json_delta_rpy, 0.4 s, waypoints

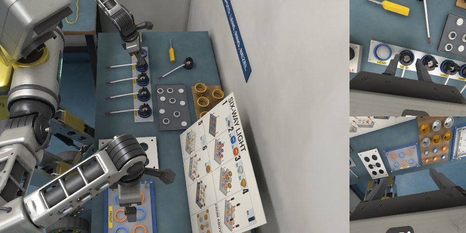R 300 -390 311, 0 0 -100, 0 -100 0, 110. L 362 298 69, 33 0 -94, 1 -100 0, 44. Base. Camera 318 -681 1081, 12 55 -83, 99 -11 7

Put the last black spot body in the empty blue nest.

{"right": {"position": {"x": 0.3, "y": 0.0, "z": -0.1}}, "left": {"position": {"x": 154.5, "y": 1.0, "z": 15.4}, "rotation": {"roll": 0.0, "pitch": 13.4, "yaw": 18.2}}}
